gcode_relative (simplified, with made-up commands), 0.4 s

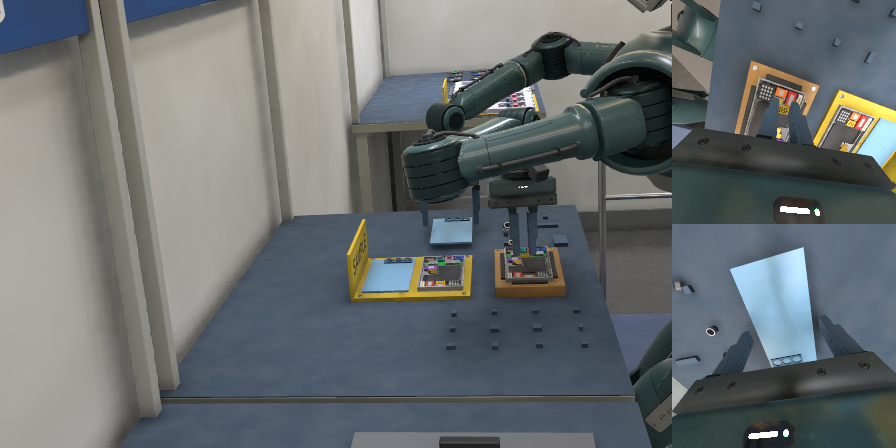R 492 -90 37, 0 0 -100, 94 35 0, 92. L 255 154 73, -9 19 -98, 89 45 1, 15. Base. Camera -234 1605 592, 49 -83 -29, -87 -48 -9

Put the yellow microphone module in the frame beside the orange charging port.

T2 G91 G1 X-5.8 Y-1.3 Z-22.0 A0.1 B0.3 C-5.5 S10.4
